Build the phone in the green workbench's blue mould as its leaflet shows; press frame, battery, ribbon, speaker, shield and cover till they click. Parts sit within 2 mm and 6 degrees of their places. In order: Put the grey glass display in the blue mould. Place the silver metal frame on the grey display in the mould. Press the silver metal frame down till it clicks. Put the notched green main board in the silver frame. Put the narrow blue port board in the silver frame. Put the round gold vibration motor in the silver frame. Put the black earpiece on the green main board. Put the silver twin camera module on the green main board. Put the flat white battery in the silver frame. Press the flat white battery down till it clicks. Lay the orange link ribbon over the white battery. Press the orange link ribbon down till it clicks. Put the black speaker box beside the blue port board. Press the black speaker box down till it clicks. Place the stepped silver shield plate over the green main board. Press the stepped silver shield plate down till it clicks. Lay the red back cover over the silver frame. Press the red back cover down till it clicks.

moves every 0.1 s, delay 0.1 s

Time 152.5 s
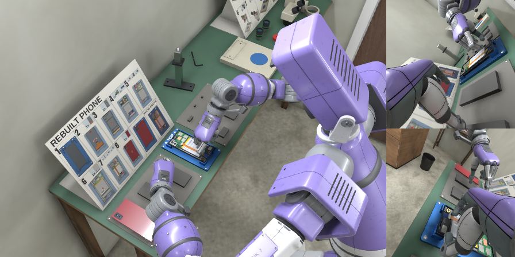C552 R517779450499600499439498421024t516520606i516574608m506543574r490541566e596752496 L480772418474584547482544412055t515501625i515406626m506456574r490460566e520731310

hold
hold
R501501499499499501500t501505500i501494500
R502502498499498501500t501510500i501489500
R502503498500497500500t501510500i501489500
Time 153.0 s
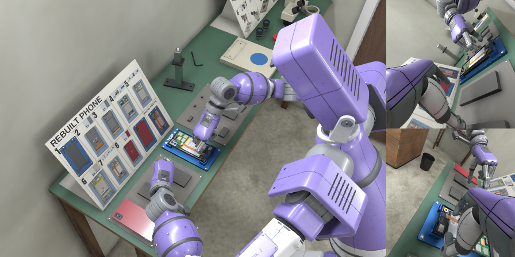C552 R517779450498600498440498420023t516521606i517573608m506543574r490541566e596753496 L480772418474584547482544412055t515501625i515406626m506456574r490460566e520731310

R502502497500497500500t501508500i501495500
R502502497500497500500t500501500i500498499
R502502498500497500500t500504497i502491495m500500498r500500498
R502502498500497500500t500497500i500498500m500501500r500500501
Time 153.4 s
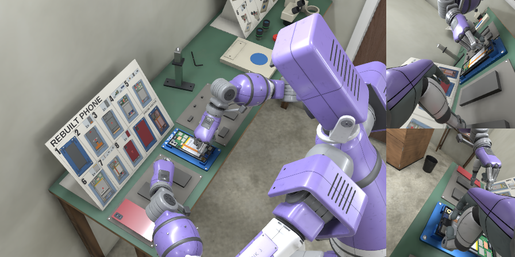C552 R518780449498600498443497418008t518531606i518563608m506543574r490541566e597753495 L480772418474584547482544412055t515501625i515406626m506456574r490460566e520731310

R502503498t500501500i500501501r500500501
R501505499500499500500t501508498i501495499m500501500r500500499
R500507500t500501501i500501501m500500501r500499500
R500508500t500503499i500497499m500499500r500500499
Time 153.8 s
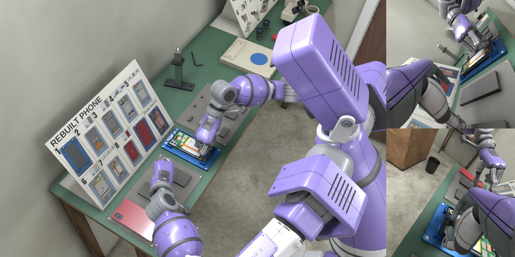C552 R519781448498600498446497416005t518533605i519560607m506544573r490541566e597754495 L480772418474584547482544412055t515501625i515406626m506456574r490460566e520731310

R500508500t500497502i499504502m500500501r500500501
R500509500t500498501i499503501
R500511500t500497502i499504502
R500513500t500497503i499505503
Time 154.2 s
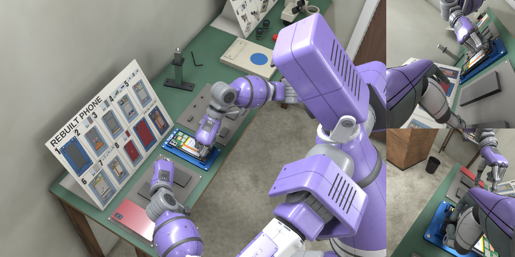C552 R519783448497600498446497416002t518534604i519559606m506544574r490540566e597754495 L480772418474584547482544412055t515501625i515406626m506456574r490460566e520731310

R500513500t500497504
Rt500497504i499506504
Rt500496505i498507505
R500507500
R501501500t500495506i498508506
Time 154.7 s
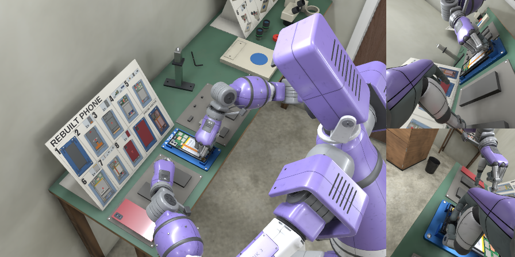C552 R519783448497600498446497416003t518534604i519559605m506544574r490540566e597754495 L480772418474584547482544412055t515501625i515406626m506456574r490460566e520731310

R500495500i498508505
R500491501
R497490503
R493491504t500502498i501497498
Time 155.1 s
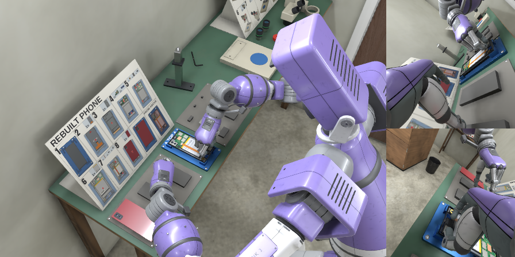C552 R518780448498600498446497416012t518529610i517567611m506544574r490540566e596753495 L480772418474584547482544412055t515501625i515406626m506456574r490460566e520731310

R491492505t500503497i501495497
R492494505
R495496504
hold
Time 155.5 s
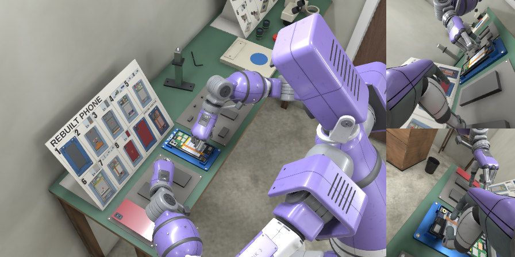C552 R515777450498600498446497416007t518532607i518563608m506544574r490540566e594751495 L480772418474584547482544412055t515501625i515406626m506456574r490460566e520731310

hold
hold
R500500512t499493500i499507500
R501498524t499487501i499512500
R502497534500499500500t498487500i498512499
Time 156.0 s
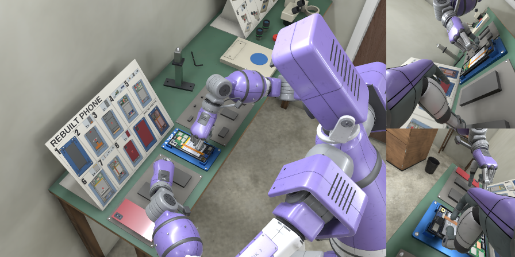C552 R515777452498600498446497416008t518531607i518564608m506544574r490540566e594751496 L480772418474584547482544412055t515501625i515406626m506456574r490460566e520731310

R502498538
R502498540
R503499538i500501500
R502501532t500499500
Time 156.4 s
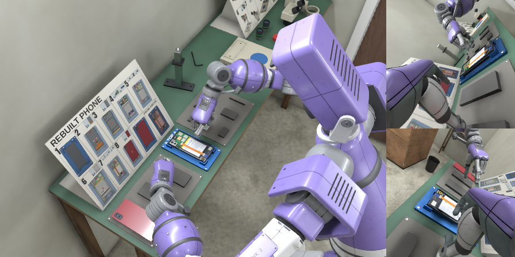C552 R516776470498600498447497416027t516518607i516576607m506544574r490540566e598747501 L480772418474584547482544412055t515501625i515406626m506456574r490460566e520731310

R501504523500499500500
R501504513
hold
R500500500
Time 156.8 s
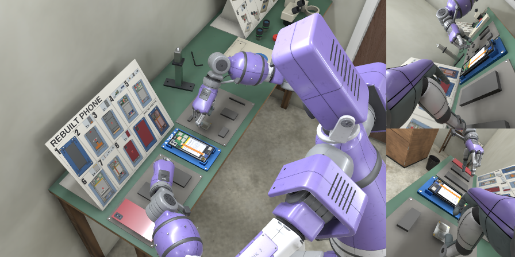C552 R517777479498600498447497415028t516518607i516576607m506544574r490540566e599746502 L480772418475584547482544412055t515501625i515406626m506456574r490460566e520731310

hold
R500502500
R500510500500501500500
R500518501
R500520500
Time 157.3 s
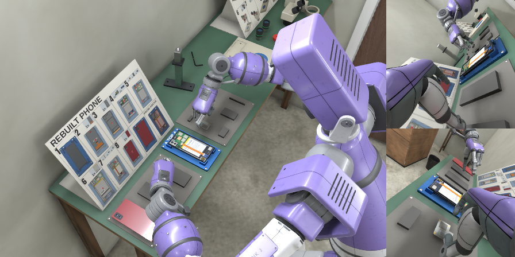C552 R517780479498600498447497416028t516518607i516576607m506544574r490540566e600747501 L480772418474584547482544412055t515501625i515406626m506456574r490460566e520731310

R499517500
R500510500
hold
hold
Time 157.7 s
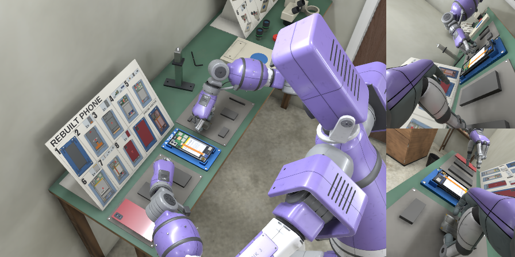C552 R517786479498600498447497416028t516518607i516576607m506544574r490540566e600749500 L480772418474584547482544412055t515501625i515406626m506456574r490460566e520731310

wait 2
Rt500503500i500497500
Rt501505500i501495500
hold
Ri501495500
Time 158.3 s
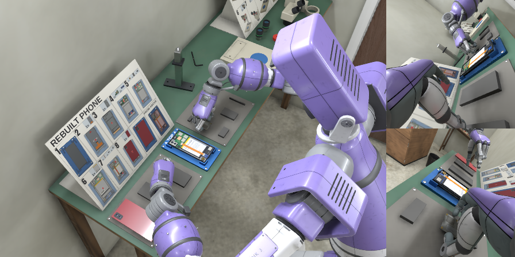C552 R517786479498600498447497416022t516521607i517572607m506544574r490540566e600749500 L480772418474584547482544412055t515501625i515406626m506456574r490460566e520731310

Rt500502500i500495501
hold
R500501500t500499499i500499499m500500499
Rm500500497r500500497
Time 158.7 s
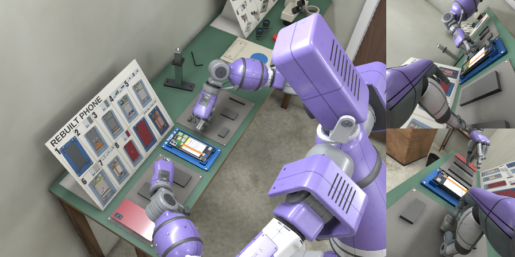C552 R517786479498600498447497416020t517521607i517569608m506544574r490540566e600749500 L480772418474584547482544412055t515501625i515406626m506456574r490460566e520731310

Rt500500499
Rt500503500i500497500m500500497r500500497
Rm500500497r500501498
Rr500501498
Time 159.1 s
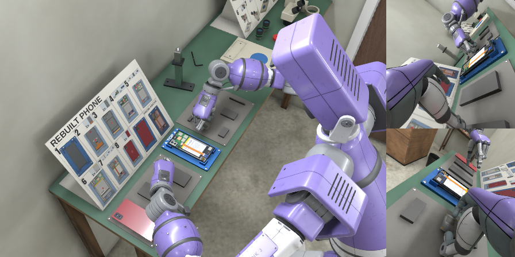C552 R517786479498600498447497416020t517522607i517569608m506544570r490541562e600749500 L480772418474584547482544412055t515501625i515406626m506456574r490460566e520731310

Ri501496499m500500498
hold
R500498500
R499495500
R499491500
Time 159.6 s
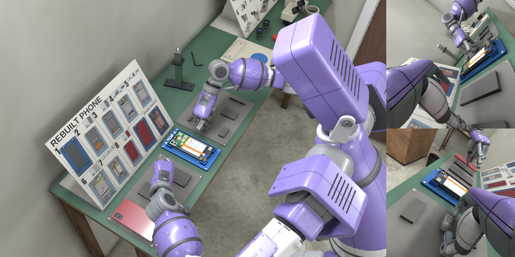C552 R517785479498600498447497416020t517522607i517569608m506544568r490541561e600749500 L480772418474584547482544412055t515501625i515406626m506456574r490460566e520731310

R497489498
R490489492
R481490484e479492495
R472493478
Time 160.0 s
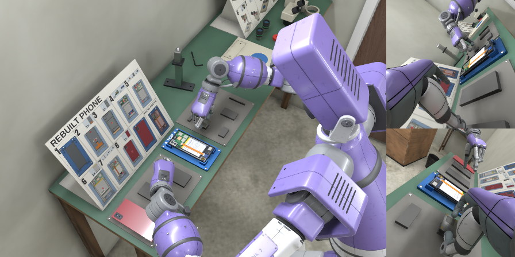C552 R514781476498600498447497415020t517522607i517569608m506544568r490541561e595746500 L480772418474584547482544412055t515501625i515406626m506456574r490460566e520731310

R467497475
R469500476
R474501479500499500500
R480503484
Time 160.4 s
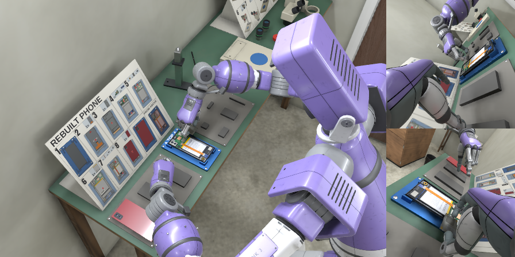C552 R502779467499600498447497415020t517522607i517569608m506544568r490541561e585745494 L480772418474584547482544412055t515501625i515406626m506456574r490460566e520731310

R486505489
R493503495
hold
hold
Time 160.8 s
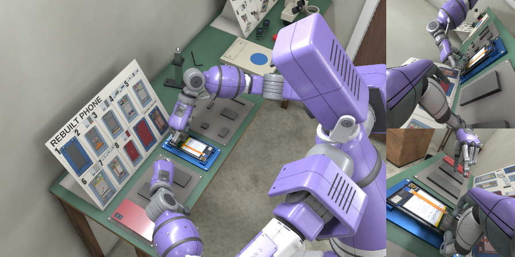C552 R495781462498600498447497415020t517522607i517569608m506544568r490541561e578744489 L480772418474584547482544412055t515501625i515406626m506456574r490460566e520731310

hold
hold
R500503501500499500500
R500504501500497500500
R500503500
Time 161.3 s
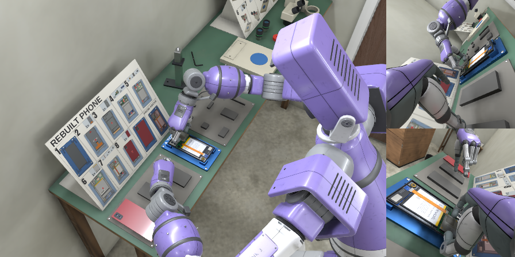C552 R496782463499600498449497414020t517522607i517569608m506544568r490541561e578744489 L480772418474584547482544412055t515501625i515406626m506456574r490460566e520731310

hold
hold
Rt500501499i500498499
Rt499500500i500499500
Rt500499500i500501500
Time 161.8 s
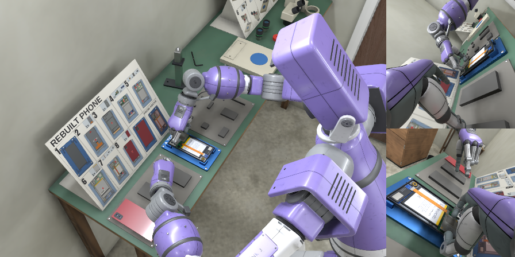C552 R495782462498600498450497414020t517522607i517570608m506544568r490541561e578744489 L480772418474584547482544412055t515501625i515406626m506456574r490460566e520731310

Rt500498500i500502500
Rt500497500i500503500
Ri500505500m500500502r500499502
Ri499503500m500500504r500499503
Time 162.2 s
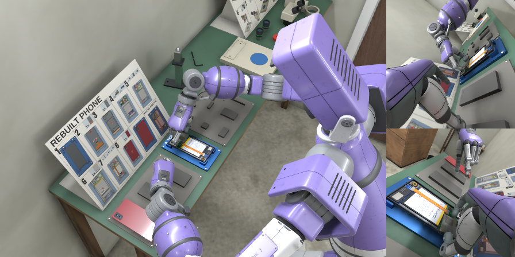C552 R495782462498600498450497414024t517520607i517572608m506544568r490541561e578744489 L480772418474584547482544412055t515501625i515406626m506456574r490460566e520731310

Ri499502499m500500505r500499504
R500498501t500500499
R499494501
R496491502m500500501r500500501
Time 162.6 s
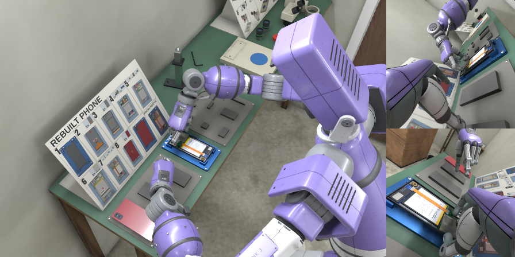C552 R495781463498600498450497414026t517519606i516575607m506544573r490540565e578743489 L480772418474584547482544412055t515501625i515406626m506456574r490460566e520731310

R492492504
R492495505
hold
hold
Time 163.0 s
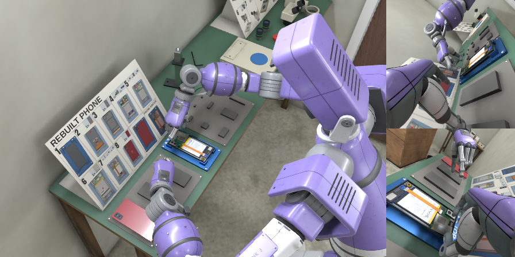C552 R493779464499600498450497414026t517519606i516575607m506544574r490540566e575741488 L480772418474584547482544412055t515501625i515406626m506456574r490460566e520731310

R500500500
hold
R500501499t500505500i501495500
R502502498500498500500t501510500i502489500
R503503497500497500500t501511500i501490500
R503503497500497500500t500504499i500496498m500500499r500500499
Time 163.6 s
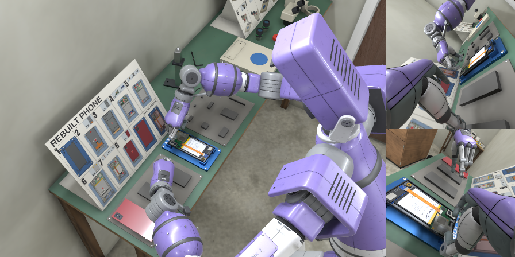C552 R493779464498600498451497413019t517523606i517570608m506544574r490540566e575741488 L480772418474584547482544412055t515501625i515406626m506456574r490460566e520731310

R504503496500497500500t500496500i500499500m500500501r499500500
R504503496500497500500t500498500i500499500m500500501
R503504498500497500500t500500501i500498501m500500501r500500501
R501505499t500503500
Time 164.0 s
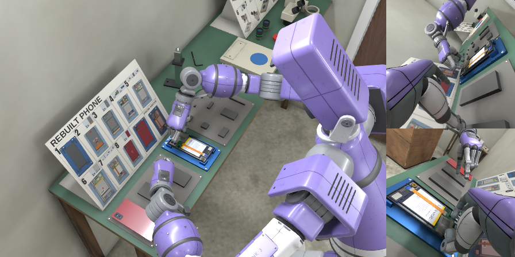C552 R495780462498600498455497411014t517526606i518565607m506544574r490540566e576742488 L480772418474584547482544412055t515501625i515406626m506456574r490460566e520731310

R500506500t500503500
R499504500t501511496i502490496m500500498r500500498
R500502500t500502500i500500501m500500499r500500499
Rt500502499i500498499
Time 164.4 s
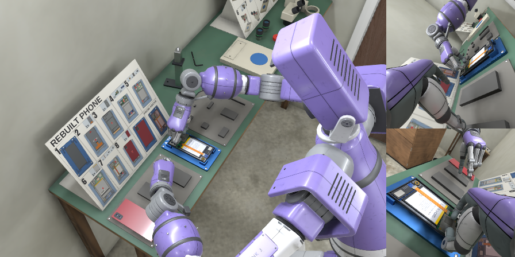C552 R495782462499600498456497410008t517530606i518562607m506544574r490540566e576743487 L480772418474584547482544412055t515501625i515406626m506456574r490460566e520731310

R500500500500502500500t500496502i499505502m500500501r500500501
R500500501500504500500t500497502i499503501
R500500501500506500500t500497502
R500501501500507500500
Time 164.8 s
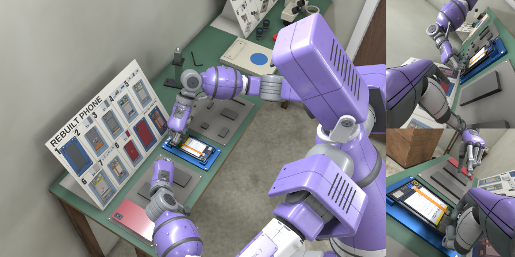C552 R495782462498600498453497412007t518532606i518563608m506544574r490540566e577743488 L480772418474584547482544412055t515501625i515406626m506456574r490460566e520731310

R500501501500505500500
R501501501500502500500t500497502
R500503500
R500506500
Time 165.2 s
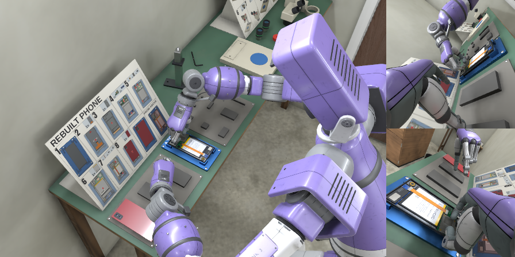C552 R495782462498600498447497415008t517531606i518563608m506544574r490540566e578744489 L480772418474584547482544412055t515501625i515406626m506456574r490460566e520731310

R500509500
R500512500
R501513501
R501515501
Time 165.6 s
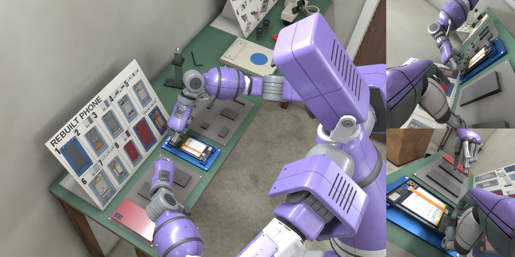C552 R495783462498600498447497415009t518530605i518563607m506544574r490540566e578744488 L480772418474584547482544412055t515501625i515406626m506456574r490460566e520731310

hold
R501515500
R501512500
R501507500t500497504i500501502
R501500500
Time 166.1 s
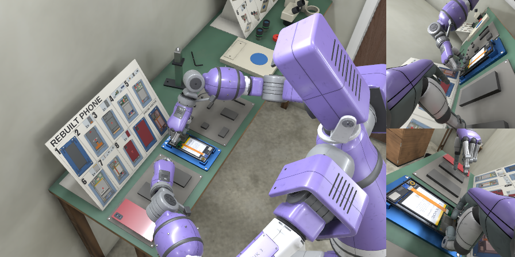C552 R495783462498600498447497415009t517530605i518564607m506544574r490540566e578744488 L480772418474584547482544412055t515501625i515406626m506456574r490460566e520731310

R500494500500500500500t500497505
R500490502i499501502
R501487504t500500501i500499500
R501488504t500502498i500499499
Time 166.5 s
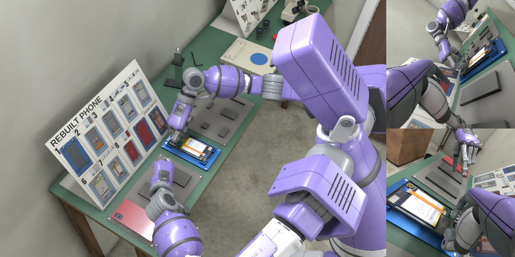C552 R495779463498600498447497415012t517528610i517565609m506544574r490540566e578744489 L480772418475584547482544412055t515501625i515406626m506456574r490460566e520731310

R500489505t500503497
R500492504
R500496502
hold
